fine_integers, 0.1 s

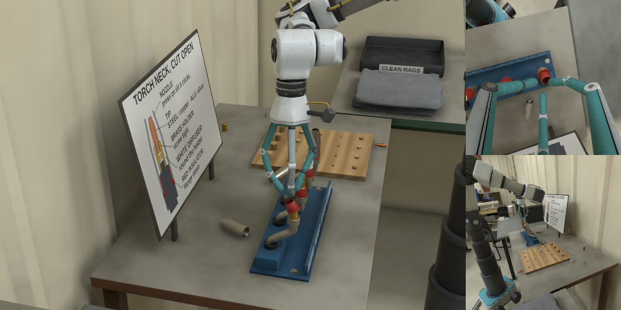R 475 11 188, 5 15 -99, 96 27 9, 23, tips 0 -19 199, 16 8 199, -16 9 199. Base. Camera 831 1052 869, -20 -86 -48, -97 24 -2
47546,1141,18782,-18553,-24689,-2302,2325,0,-1882,19944,1557,772,19938,-1569,856,19877,0,0,0

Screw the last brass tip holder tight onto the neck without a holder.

47387,-4830,20169,-17390,-25638,-2124,2614,0,-1894,19941,1731,969,19939,-1654,954,19868,15,12,5
